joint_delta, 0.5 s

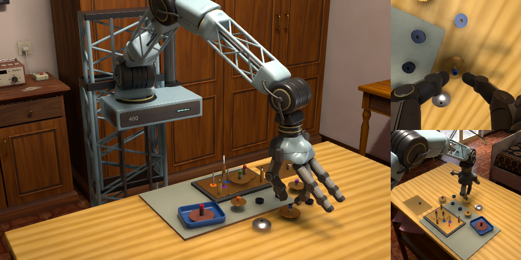R joints 4 49 22 76 -18 55 -3, 873 127 66, 6 4 -100, 92 39 7, 22, tips 0 -24 176, 30 125 157, 0 22 178, -30 122 159. Torso joints 469. Camera 1800 -636 699, -83 43 -35, 46 89 -1

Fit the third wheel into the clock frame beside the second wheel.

R493508487509503479531500t500500500i500499501m500500500r500503497
